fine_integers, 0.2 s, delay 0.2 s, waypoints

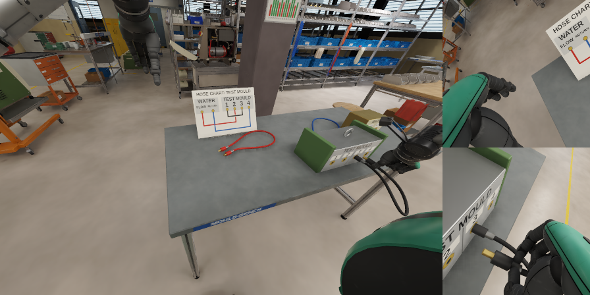R 299 -738 925, 25 3 -97, -2 -100 -3, 1, tips 18 33 107, 19 54 109, 7 45 63, -10 42 56, -22 42 51. L 613 -21 1209, 0 0 -100, -100 0 0, 96, tips 15 12 123, 21 -106 124, 4 -106 125, -13 -107 122, -28 -104 102. Base. Camera 138 -33 1312, 73 -29 -62, -34 -94 4
29912,-73850,92535,-30884,393,-3842,126,1800,3336,10705,1890,5403,10941,679,4522,6262,-1001,4234,5614,-2171,4157,5107,61323,-2110,120900,22219,-22209,-27,9600,1508,1197,12309,2108,-10566,12423,400,-10620,12530,-1252,-10689,12155,-2813,-10438,10221,0,0,0

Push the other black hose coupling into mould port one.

29843,-65532,91496,-29905,687,-4295,0,1921,5028,9699,2285,3589,9617,679,4524,6254,-1046,4185,5663,-2106,4070,5175,61312,-1957,120900,22218,-22209,-12,9600,1508,1197,12309,2108,-10566,12423,400,-10620,12529,-1252,-10689,12155,-2813,-10438,10221,-10,49,0
